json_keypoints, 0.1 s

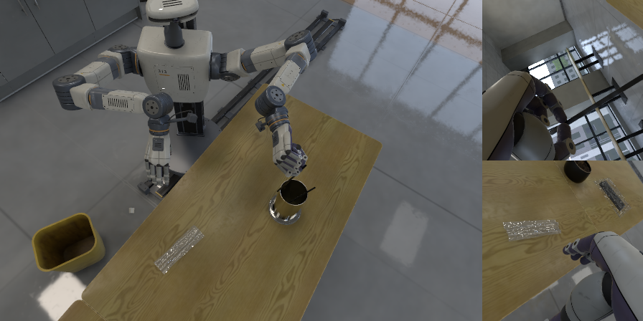R 575 33 966, 0 0 -100, 100 0 0, 96, tips 15 -12 123, 21 106 124, 4 106 125, -13 107 122, -28 104 102. L 653 451 1134, 47 82 -32, -87 50 0, 0, tips 18 -36 106, 19 -53 108, 7 -45 64, -10 -41 58, -22 -41 52. Base. Camera 1060 222 1858, -51 6 -86, -2 100 8
{"right": {"points": [575.3, 33.0, 1085.8, 516.9, 32.8, 966.0, 632.9, 32.8, 965.6], "thumb": [15.0, -12.0, 123.1], "index": [21.1, 105.6, 124.2], "middle": [4.0, 106.3, 125.3], "ring": [-12.5, 106.7, 121.6], "little": [-28.1, 104.4, 102.2]}, "left": {"points": [595.8, 352.2, 1171.9, 644.0, 455.9, 1134.1, 661.4, 445.9, 1134.1], "thumb": [18.2, -36.2, 106.0], "index": [19.4, -52.6, 107.6], "middle": [6.7, -44.6, 64.3], "ring": [-9.8, -41.4, 57.5], "little": [-21.9, -41.2, 51.9]}, "base": [0.0, 0.0, 0.000]}

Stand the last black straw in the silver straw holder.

{"right": {"points": [573.8, 32.9, 1086.7, 515.8, 32.9, 966.7, 631.8, 32.9, 966.7]}, "left": {"points": [594.9, 352.3, 1173.3, 642.9, 456.1, 1135.5, 660.2, 446.1, 1135.5], "thumb": [18.5, -39.3, 104.7], "index": [20.4, -48.6, 104.6], "ring": [-9.9, -41.5, 57.4], "little": [-21.2, -40.4, 52.4]}, "base": [43.6, -30.9, 0.095]}
